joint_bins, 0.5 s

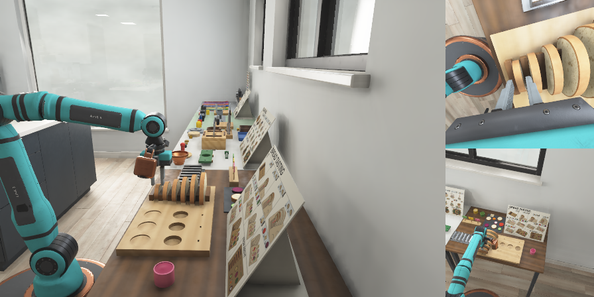R joints 15 -17 118 0 79 96, 464 -110 80, 0 0 -100, 93 -36 0, 26. Base. Camera 318 -1196 520, 34 90 -27, 94 -35 1

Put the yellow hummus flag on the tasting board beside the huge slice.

114 146 96 128 143 142 60 128 128 128
